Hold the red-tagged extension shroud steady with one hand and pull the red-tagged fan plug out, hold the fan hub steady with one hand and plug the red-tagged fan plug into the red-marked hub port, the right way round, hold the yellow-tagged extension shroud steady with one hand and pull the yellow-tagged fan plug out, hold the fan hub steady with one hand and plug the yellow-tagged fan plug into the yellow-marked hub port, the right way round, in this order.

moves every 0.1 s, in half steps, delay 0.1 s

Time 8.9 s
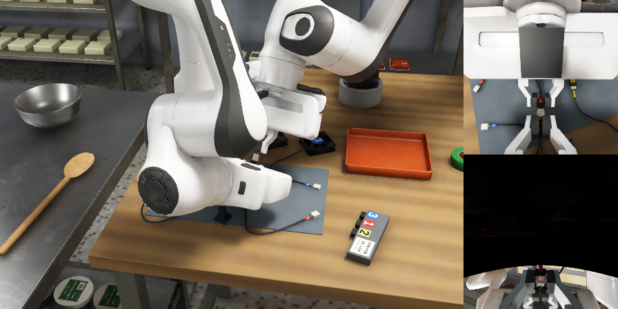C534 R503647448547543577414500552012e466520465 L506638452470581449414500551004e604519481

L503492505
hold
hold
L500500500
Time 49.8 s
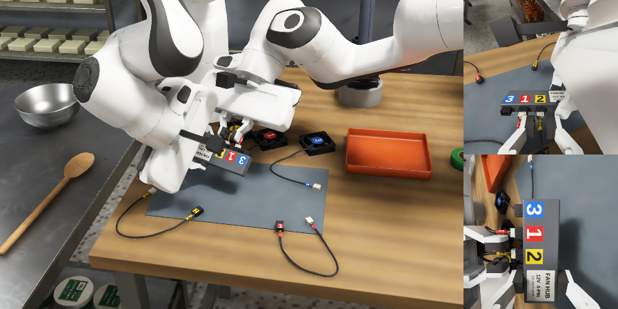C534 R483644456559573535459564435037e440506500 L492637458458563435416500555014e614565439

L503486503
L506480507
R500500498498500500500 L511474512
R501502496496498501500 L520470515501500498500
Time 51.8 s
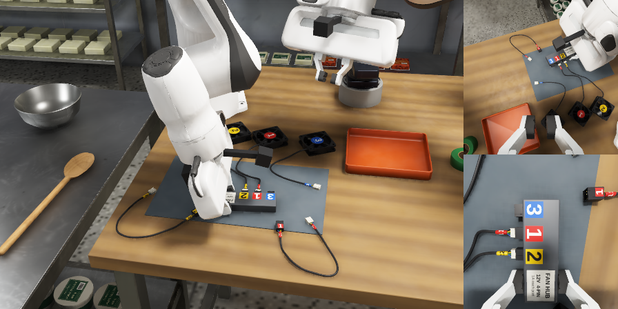C534 R492656434531595497491500400037e450512480 L537610459473585454414500551014e658551430

hold
R500500500
hold
hold
hold
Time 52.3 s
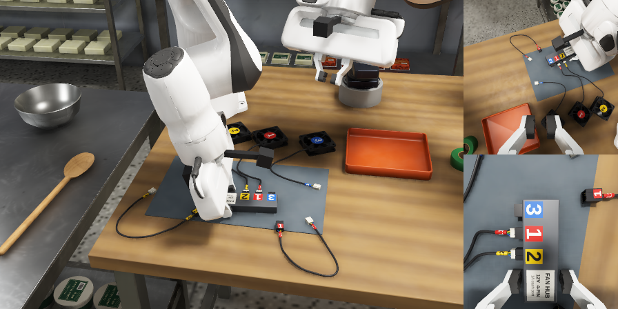C534 R492656433531595497491500400046e450512479 L537610459473585454414500551014e658551430

hold
R500496500 L500500500500500498540
R500486498500500500534 L500500500500500498540
R498462492 L500500500500500500540
R496438483 L500500500500500500540
R489424466 L500500500500500500540
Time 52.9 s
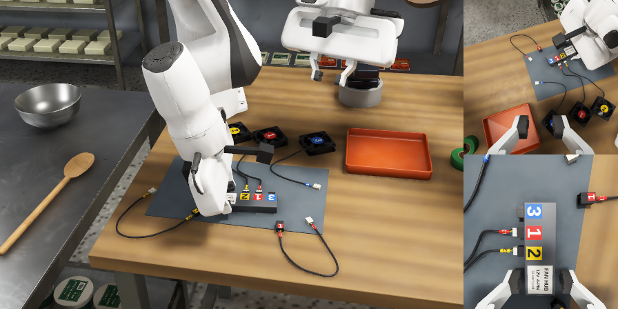C534 R492650432530595497491500400055e450507487 L537610459473585454414500551044e657551430

R486420452 L500500500500500500529
R486422446e510472555
R487430450
R491452465
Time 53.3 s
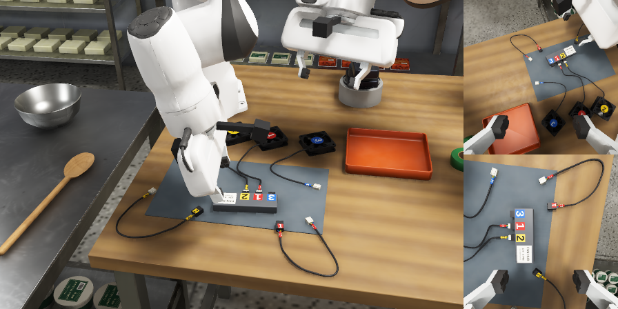C534 R490634422530595497491500400080e453501499 L537610459473585454414500551080e657551430

R494476483
R499492494
hold
hold
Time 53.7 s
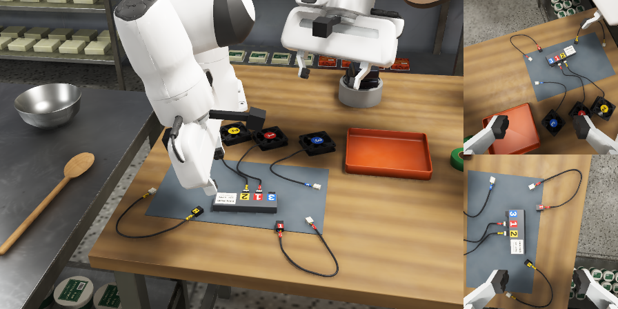C534 R489629419531595497491500400080e453500501 L537610459473585454414500551080e657551430

hold
hold
hold
hold
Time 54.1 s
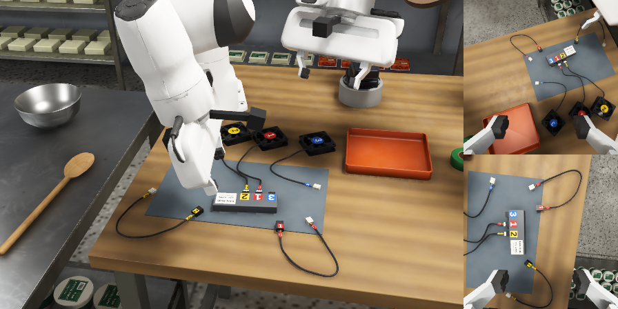C534 R489629419531595497491500400080e453501501 L537610459473585454414500551080e657551430

hold
hold
hold
hold
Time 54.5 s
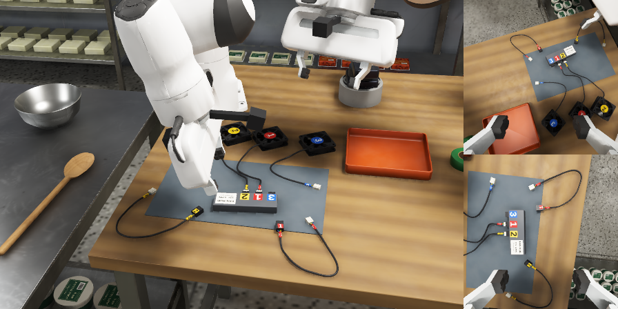C534 R489629419531595497491500400080e453501501 L537610459473585454414500551080e657551430

done
